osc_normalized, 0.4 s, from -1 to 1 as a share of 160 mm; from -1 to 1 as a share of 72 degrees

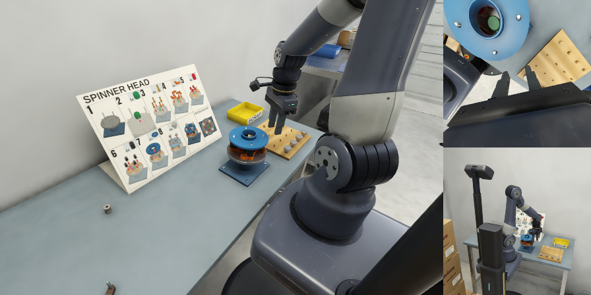R 304 -167 941, 0 1 -100, 84 -54 0, 35. Base. Camera 43 424 1314, 51 -62 -60, -76 -65 3

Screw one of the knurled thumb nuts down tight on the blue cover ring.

[-0.159, -0.370, -0.309, 0.001, -0.003, 0.088, 0.36, 0.000, 0.000, 0.000]
